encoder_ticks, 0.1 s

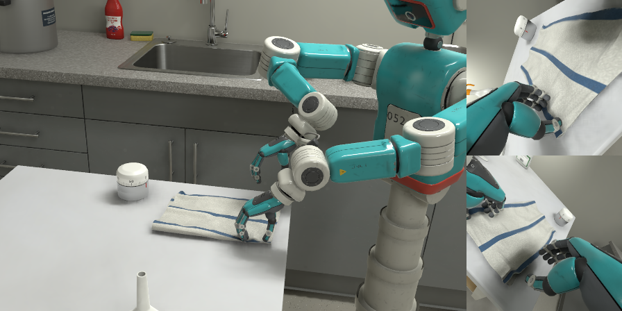R joints 102 29 -107 110 -128 87 -51, 394 -70 974, 18 15 -97, 78 -62 5, 30, tips 10 11 82, 14 51 82, 2 51 82, -8 51 80, -19 52 72. L joints 87 11 -96 47 92 -41 -16, 494 14 930, 12 8 -99, -66 76 -1, 25, tips 9 -12 82, 14 -49 83, 3 -45 82, -9 -47 81, -19 -48 72. Torso joints 381. Camera 996 592 1452, -55 -71 -43, -80 60 4
3209,2381,834,3304,587,3043,1466,30,10,11,82,14,51,82,2,51,82,-8,51,80,-19,52,72,3043,2170,952,2580,3099,1578,1861,25,9,-12,82,14,-49,83,3,-45,82,-9,-47,81,-19,-48,72,381

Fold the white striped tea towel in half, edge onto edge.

3210,2381,834,3304,587,3043,1466,31,10,11,82,14,51,82,2,51,82,-9,51,81,-19,52,72,3039,2169,952,2578,3099,1582,1857,7,10,-16,82,14,-45,83,3,-42,82,-9,-41,81,-19,-43,72,381
